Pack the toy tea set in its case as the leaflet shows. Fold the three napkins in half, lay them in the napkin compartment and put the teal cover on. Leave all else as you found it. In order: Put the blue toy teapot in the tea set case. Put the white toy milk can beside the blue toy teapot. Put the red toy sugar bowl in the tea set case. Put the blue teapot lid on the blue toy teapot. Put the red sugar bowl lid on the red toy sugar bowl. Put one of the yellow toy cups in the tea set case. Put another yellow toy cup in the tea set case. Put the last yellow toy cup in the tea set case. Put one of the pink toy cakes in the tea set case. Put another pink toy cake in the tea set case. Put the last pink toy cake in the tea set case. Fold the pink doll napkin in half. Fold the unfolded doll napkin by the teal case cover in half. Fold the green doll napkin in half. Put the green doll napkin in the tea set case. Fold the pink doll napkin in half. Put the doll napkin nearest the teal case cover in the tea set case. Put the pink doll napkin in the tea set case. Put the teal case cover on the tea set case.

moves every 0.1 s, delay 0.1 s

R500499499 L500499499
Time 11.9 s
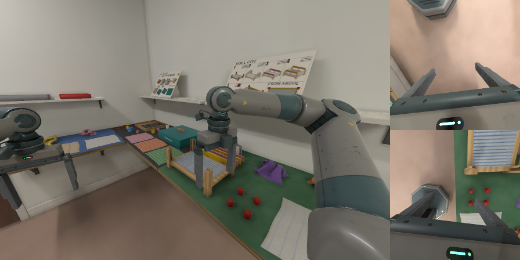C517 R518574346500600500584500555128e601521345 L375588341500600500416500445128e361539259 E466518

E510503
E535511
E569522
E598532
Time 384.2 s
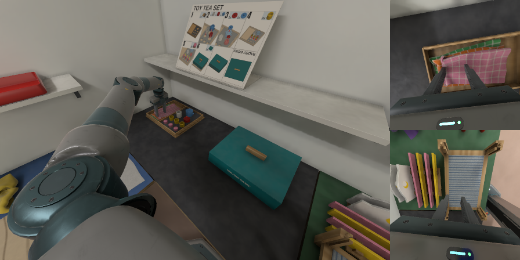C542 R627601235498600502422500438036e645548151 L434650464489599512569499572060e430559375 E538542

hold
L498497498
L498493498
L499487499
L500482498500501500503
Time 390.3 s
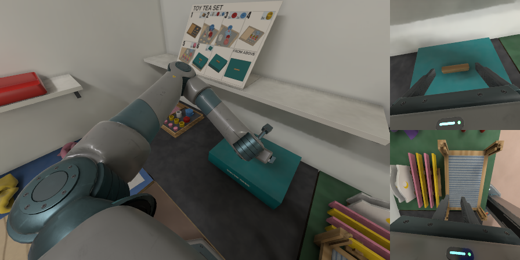C542 R627601235498600502422500438036e645548152 L574623350550570550571500429127e485546373 E538542

hold
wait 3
L497499501
hold
L497499501
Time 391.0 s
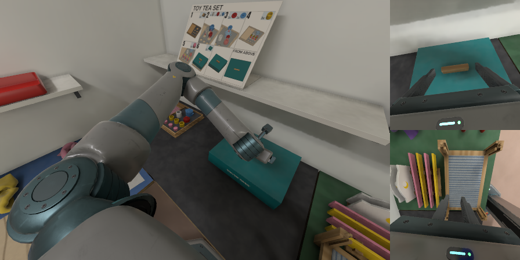C542 R627601235498600502422500438036e645548152 L574623350550570550571500429127e485546373 E538542

hold
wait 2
L500502501
L502506503
L505511505
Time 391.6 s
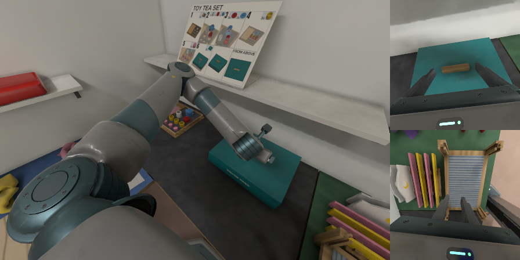C542 R627601235498600502422500438036e645548152 L574623350550570550571500429127e485546374 E538542

L506514507500500500495
L507515508e503509500
L507514508500500500497e504509499
L506512506e504507499
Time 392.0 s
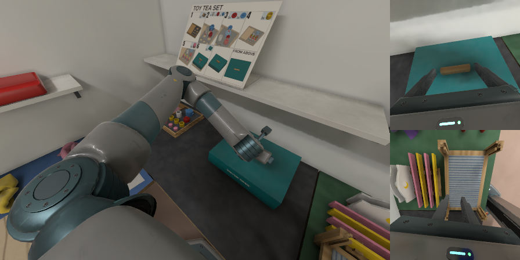C542 R627601235498600502422500438036e645548152 L576628352550571550571500429122e486550373 E538542

L504510505
L502505503
L501503502
L500501501
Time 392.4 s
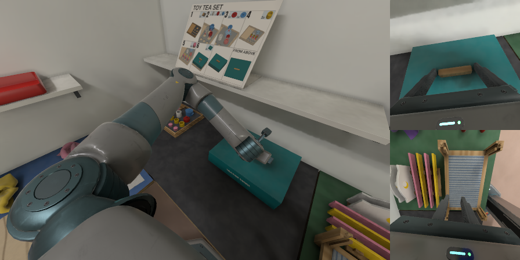C542 R627601235498600502422500438036e645548152 L578632354550571550571500429119e487551373 E538542

hold
L499500501
hold
hold
L499500500500500500490
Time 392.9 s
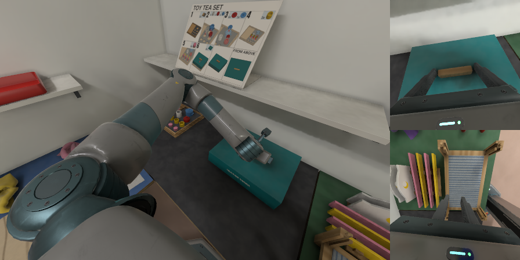C542 R627601235498600502422500438036e645548152 L579632355550571550571500429119e487552373 E538542

hold
hold
hold
L499500500500500500494
hold
